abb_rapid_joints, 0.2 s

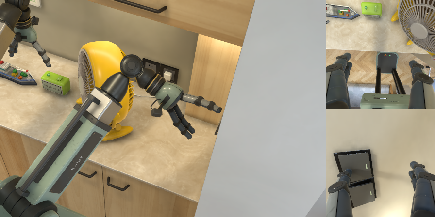R joints 20 123 46 -62 -91 -126, 402 -524 529, -6 -91 -41, 3 40 -91, 126, tips 0 -75 146, 12 74 147, -12 74 147. L joints 0 115 145 0 -115 90, 562 169 371, 0 0 -100, 0 -100 0, 126, tips 0 75 145, 12 -74 147, -12 -74 147. Torso joints 715. Camera -324 -633 1353, 65 20 -74, 37 -93 7
T_ROB_R: MoveAbsJ [19.6,123.1,45.7,-61.7,-90.9,-126.1], vmax, fine, tool0;
T_ROB_R: g_MoveTo 126.1;
T_ROB_R: Set_thumb [0.0,-74.8,145.6];
T_ROB_R: Set_index [11.5,73.7,146.7];
T_ROB_R: Set_middle [-11.5,73.7,146.7];
T_ROB_L: MoveAbsJ [0.0,115.2,145.4,0.0,-115.2,90.0], vmax, fine, tool0;
T_ROB_L: g_MoveTo 126.1;
T_ROB_L: Set_thumb [0.0,75.2,145.4];
T_ROB_L: Set_index [11.5,-74.1,146.5];
T_ROB_L: Set_middle [-11.5,-74.1,146.5];
Set_torso [715.0];

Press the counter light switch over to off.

T_ROB_R: MoveAbsJ [16.0,121.0,54.6,-63.5,-92.8,-122.9], vmax, fine, tool0;
T_ROB_R: Set_thumb [0.0,-74.9,145.6];
T_ROB_R: Set_index [11.5,73.6,146.8];
T_ROB_R: Set_middle [-11.5,73.6,146.8];
